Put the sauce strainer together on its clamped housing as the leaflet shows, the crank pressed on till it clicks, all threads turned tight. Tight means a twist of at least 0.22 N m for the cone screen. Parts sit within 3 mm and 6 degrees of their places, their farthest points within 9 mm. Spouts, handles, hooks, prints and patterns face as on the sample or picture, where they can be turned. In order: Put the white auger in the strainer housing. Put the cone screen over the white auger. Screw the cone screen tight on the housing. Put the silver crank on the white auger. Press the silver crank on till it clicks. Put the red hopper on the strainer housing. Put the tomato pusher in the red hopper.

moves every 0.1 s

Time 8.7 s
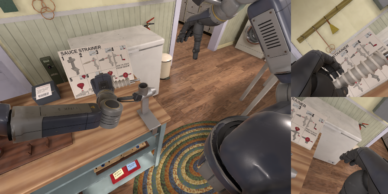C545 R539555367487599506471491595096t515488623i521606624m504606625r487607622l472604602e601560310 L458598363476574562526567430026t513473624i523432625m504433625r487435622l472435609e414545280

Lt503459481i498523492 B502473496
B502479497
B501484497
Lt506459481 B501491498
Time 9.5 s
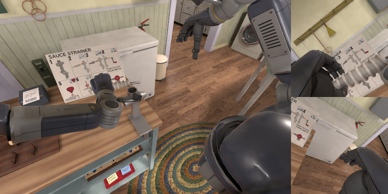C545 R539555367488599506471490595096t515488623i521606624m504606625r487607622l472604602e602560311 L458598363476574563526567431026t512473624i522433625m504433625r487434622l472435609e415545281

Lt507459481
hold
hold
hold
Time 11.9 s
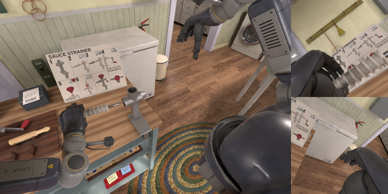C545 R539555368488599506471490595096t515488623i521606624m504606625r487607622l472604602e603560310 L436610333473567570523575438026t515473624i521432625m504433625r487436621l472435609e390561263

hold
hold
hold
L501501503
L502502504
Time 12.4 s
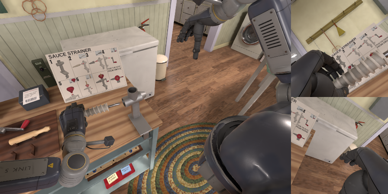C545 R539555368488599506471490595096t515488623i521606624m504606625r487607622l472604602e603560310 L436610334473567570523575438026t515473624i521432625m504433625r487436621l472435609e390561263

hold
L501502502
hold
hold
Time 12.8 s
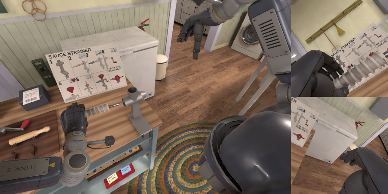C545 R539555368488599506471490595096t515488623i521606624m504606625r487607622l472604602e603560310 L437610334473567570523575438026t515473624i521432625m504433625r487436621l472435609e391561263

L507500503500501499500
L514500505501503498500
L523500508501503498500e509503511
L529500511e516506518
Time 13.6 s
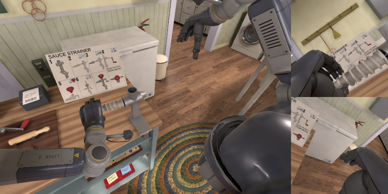C545 R539555368488599506471490595096t515488623i521606624m504606625r487607622l472604602e602560310 L452610340477567571524574437026t515473624i521432625m504433625r487436621l472435609e400565273

L503501506
L503501505500499500500
L506500503500497500500
L510500500500494500500
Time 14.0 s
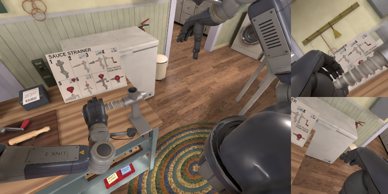C545 R539555368488599506471490595096t515488623i521606624m504606625r487607622l472604602e603560310 L454610341475567570525574438026t515473624i521432625m504433625r487436621l472435609e403567275

L513501499500492500500
L516501500500491500500
L519501504500493499500e525508514
L521501508500496499500
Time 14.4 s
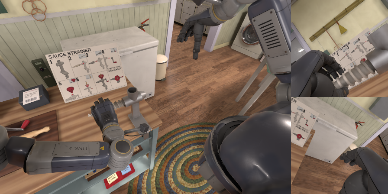C545 R539555368488599506471490595096t515488623i521606624m504606625r487607622l472604602e602560310 L461610341468567567532574441026t515473624i521432625m504433625r487436621l472435609e413572281

L522501511500498500500
L522500513i499525490m501509497r501505499
L519501513
L516501511e512500505
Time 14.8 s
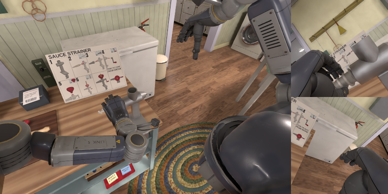C545 R539555368488599506471490595096t515488623i521606624m504606625r487607622l472604602e602560310 L469611345466567566533574442026t515473624i520432625m504433625r488436622l472435609e422574285

L512500508e509498504
L508500505e505499502
Le500500500
hold
hold
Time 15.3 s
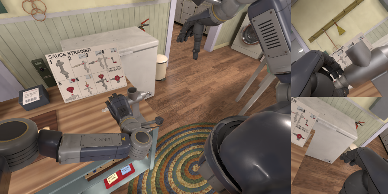C545 R539555368488599506471490595096t515488623i521606624m504606625r487607622l472604602e602560310 L473610347466567566533574441026t515473624i520432625m504433625r488436622l472435609e426574286

L501501502t502478493i500513496m500505498r500503499
Lt501500500i500501500m500501500r500501500
Lt500501500i500499500m500498500r500498500l500498500
Lt500502500i500497500m500497500r500497500l500497500
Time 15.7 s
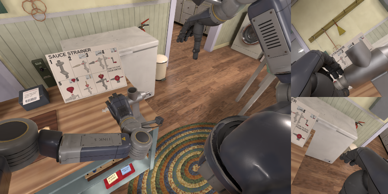C545 R539555368488599506471490595096t515488623i521606624m504606625r487607622l472604602e602560310 L473610348467567566533574442030t515476624i520431626m504433625r488436622l472435609e426574286

Lt500502499i500496500m500495500r500495500l500495500
Lt500507499i500493500m500492500r500490500l500489500
Lt500506500i500496500m500495500
Lt500503501
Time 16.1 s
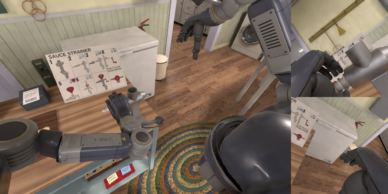C545 R539555368488599506471490595096t515488623i521606624m504606625r487607622l472604602e602560310 L473610348467567567533574442042t515482624i520425626m504425625r488426622l472425609e426574286

L501500500
L502498497t500499500
L500493492499499499500i501499500m500499501r500499500l500499500
L496488487498497498500
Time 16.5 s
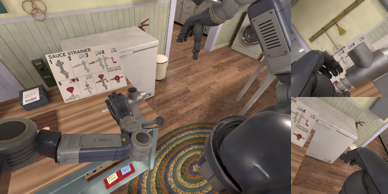C545 R539555368488599506471490595096t515488623i521606624m504606625r487607622l472604602e602560310 L473608345467567566534574442042t515482624i521425626m504425625r488425622l472423609e425574286

L486486482497493496500m500499500e489493497
L474485478496490493500e480494493
L465487478495489491500e476476492
L459491481494488491500
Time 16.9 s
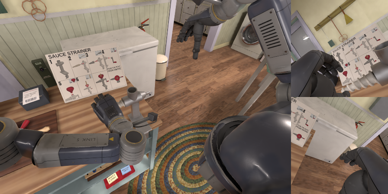C545 R539555368488599506471490595096t515488623i521606624m504606625r487607622l472604602e602560310 L462602335466574558548566443043t515482624i521424626m504424625r488424622l472422609e418568284

L455493482493487491500
L451494482493485490500e473442481
L448493482493485490500e472431473
L446494480492484490500e466450463
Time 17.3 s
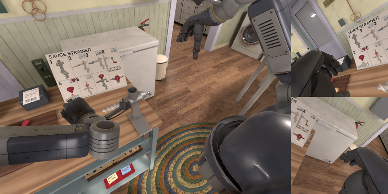C545 R539555368488599506471490595096t515488623i521606624m504606625r487607622l472604602e602560310 L441598326467584543569552450043t515482624i521424626m504424625r488424622l472422609e405548275

L445496480492484489500e462475457
L445496482492485489500e461490453
L444497483492485489500e464495450
L444498483492484489500e467498448
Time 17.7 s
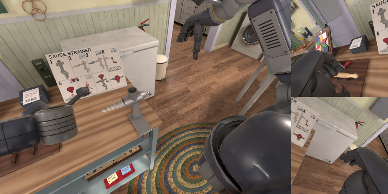C545 R539555368488599506471490595096t515488623i521606624m504606625r487607622l472604602e603560310 L416597316475593525587533464043t515482624i521424626m504424625r488424622l472422609e389541256

L444498482493484489500e473501448
L443498482493485489500e477508450
L442498483493485489500e480515453
L441500483493486490500
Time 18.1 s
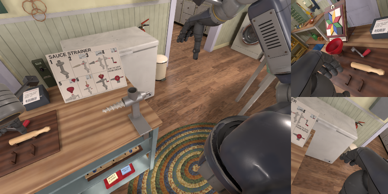C545 R539555368488599506471490595096t515488623i521606624m504606625r487607622l472604602e603560310 L390596307488599510598513483043t515482624i521424626m504424625r488424622l472422609e379545236

L442501482494488492500e490513463
L444502482495490494500
L444502482496492495500
L444503483498495497500e497505469
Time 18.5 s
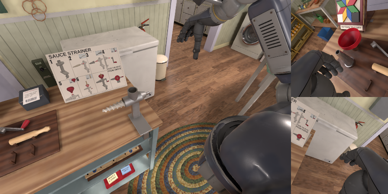C545 R539555368488599506471490595096t515488623i521606624m504606625r487607622l472604602e603560310 L365596298499600501600501498043t515482624i521424626m504424625r488424622l472422609e376550223

L445504483499498499500e498505469
L445506482e499505472
L445508482e500506475
L446511482e500509480
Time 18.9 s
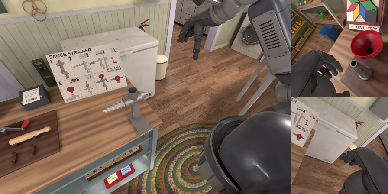C545 R539555368488599506471490595096t515488623i521606624m504606625r487607622l472604602e603560310 L340598290501600500600499500043t515482624i521424626m504424625r488424622l472422609e375552213

L449515484e500511485
L456518487
L466519490
L478516495
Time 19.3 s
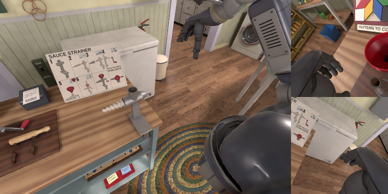C545 R539554368488599506471490595096t515488623i521606624m504606625r487607622l472604602e603560311 L320605283501600500600499500043t515482624i521424626m504424625r488424622l472422609e375557210

L489511498
L496506501
hold
L501501502
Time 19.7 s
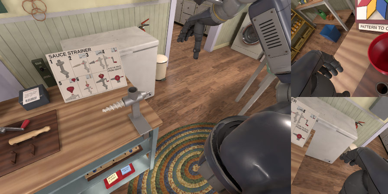C545 R540554368488599506471490595096t515488623i521606624m504606625r487607622l472604602e603560310 L317608282500600500600500500043t515482624i521424626m504424625r488424622l472422609e375559210

hold
L501501502500499500500
L502499504500497500500
L505498508500494500500
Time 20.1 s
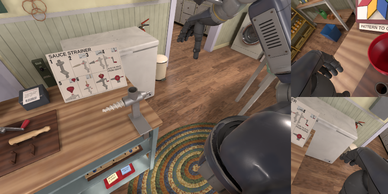C545 R539554368488599506471490595096t515488623i521606624m504606625r487607622l472604602e603560311 L317608282500600500600500502043t515482624i521424626m504424625r488424622l472422609e375558211

L509496515500490500500
L512495520500485500500e500492525
L515496525499479500500
L516499527499477500500
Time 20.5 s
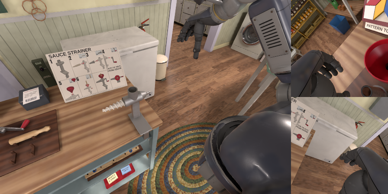C545 R540554368488599506471490595096t515488623i521606624m504606625r487607622l472604602e603560311 L321606288500600501598500520043t515482624i521424626m504424625r488424622l472422609e375556224

L515502525500480500500
L511506519500484500500
L506507511499489500500
L503506506499493500500
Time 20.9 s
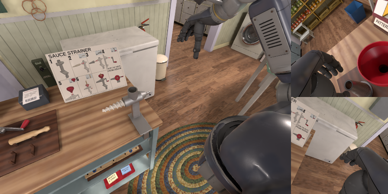C545 R539554368488599506471490595096t515488623i521606624m504606625r487607622l472604602e603560310 L327607298500600500587500549043t515482624i521424626m504424625r488424622l472422609e378557238

hold
hold
hold
hold
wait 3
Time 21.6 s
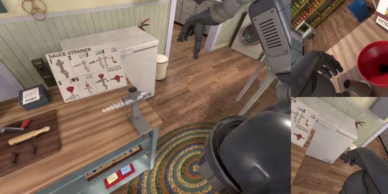C545 R539554368488599506471490595096t515488623i521606624m504606625r487607622l472604602e603560310 L328608298500600500586500551043t515482624i521424626m504424625r488424622l472422609e378558240

L500506501
L500513501i500501500r500502500l501501500
L500521501t501494500i500504500m500501500
L500526502t500498500i500502500m500502500
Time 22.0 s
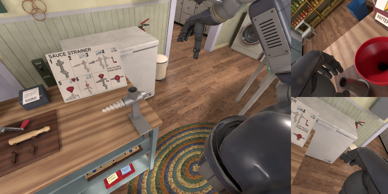C545 R539554368488599506471490595096t515488623i521606624m504606625r487607622l472604602e603560310 L327614298500600500586500551039t515479624i521426626m504424625r488426622l473423609e378560240

L500525502t501493499i500504499l500501500e499510496
L501522502t500502500i500499500e500507494
L501515502
L500510501t500499500i500503500m500504500r500504500l500504500
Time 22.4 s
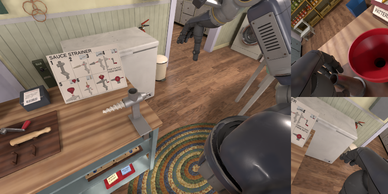C545 R540556368488599506471490595096t515488623i521606624m504606625r487607622l472604602e603561310 L328624298500600500586500551038t515479624i521426625m504426625r488426622l473424609e378566240

L500506501t500490500i500511500m500512500r500511500l500512500
L500503501t500493499i500504499m500501499r500505500l500505500
Lt501482496i499508498m500503499r500504500l500503500
Lt503471489i499514495m500504497
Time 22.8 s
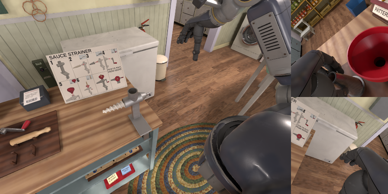C545 R539556368488599506471490595096t515488623i521606624m504606625r487607622l472604602e603561310 L327625298500600500586500551026t515472624i521431625m504431625r488434622l472431609e378567240

Lt504470488i499518494m500507497r500501500
Lt504470488i499521493m500510497r500502500l500502500
Lt504472489r500502500l500503500
L500498502
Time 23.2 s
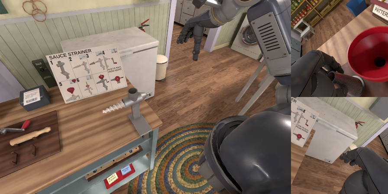C545 R539556368488599506471490595096t515488623i521606624m504606625r487607622l472604602e603561310 L327625298500600500586500551024t515470623i521431625m503431625r488436622l472434609e378567240

L501494502501500500500m501510497
L506487503502501498500
L512482503504501495500
L522481506506501491500
